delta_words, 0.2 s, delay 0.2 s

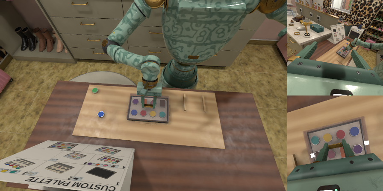R 11 630 312, -4 91 -41, -100 0 9, 43. L 461 288 341, -86 22 -47, -48 2 88, 110. Base. Camera 1484, -2 86 50, 100 2 0

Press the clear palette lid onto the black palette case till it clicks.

R down 4 tipnear 1 close 10 L right 0 B500500500
